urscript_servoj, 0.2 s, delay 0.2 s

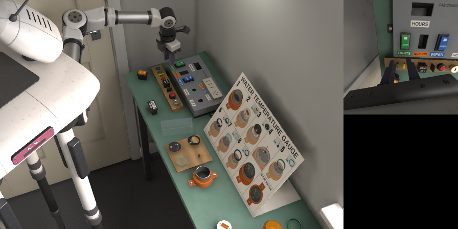R joints -48 105 102 89 75 78 -25, 800 47 90, 0 0 -100, -23 -97 0, 28. Torso joints 612. Base. Camera -347 -982 1514, 49 44 -76, 64 -77 -3
servoj([-0.8408, 1.8277, 1.7847, 1.5607, 1.3108, 1.3651, -0.4320])
rq_move(191)
set_torso([0.612])
set_base([0.000, 0.000, 0.0000])

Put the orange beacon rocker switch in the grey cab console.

servoj([-1.0727, 1.8972, 1.7976, 1.7908, 1.2847, 1.2927, -0.8675])
rq_move(140)
set_base([0.000, 0.000, 0.0001])
